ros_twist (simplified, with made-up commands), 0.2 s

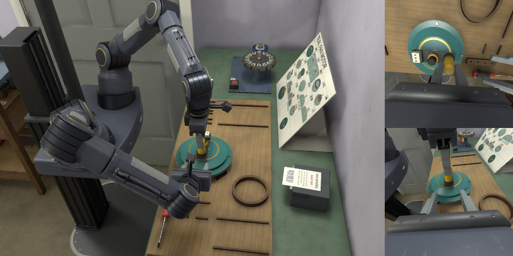R 454 -254 142, 1 91 -42, 100 -1 0, 52. L 454 -151 151, 0 0 -100, 0 -100 0, 25. Base. Camera 605 -986 958, -15 74 -66, 99 15 -6

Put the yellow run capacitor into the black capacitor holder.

right_twist: {linear: {x: 0.000, y: 0.000, z: 0.000}, angular: {x: 0.00, y: 0.00, z: 0.00}}
right_gripper: {position: 0.052}
left_twist: {linear: {x: 0.002, y: -0.001, z: -0.023}, angular: {x: 0.00, y: 0.00, z: 0.00}}
left_gripper: {position: 0.000}
cmd_vel: {linear: {x: 0.000, y: 0.000}, angular: {z: 0.00}}
